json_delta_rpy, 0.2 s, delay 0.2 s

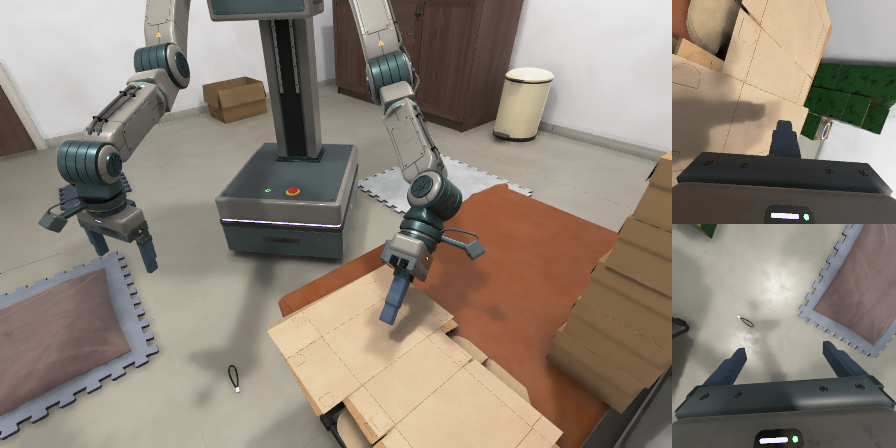R 733 -132 415, -1 -14 -99, -16 -98 14, 110. L 812 389 411, 70 -31 -64, 59 -26 76, 0. Camera 1177 385 844, -80 -16 -58, -16 99 -5

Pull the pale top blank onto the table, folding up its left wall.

{"right": {"position": {"x": 0.1, "y": 0.1, "z": -3.7}}, "left": {"position": {"x": -0.2, "y": 0.5, "z": -3.7}}}
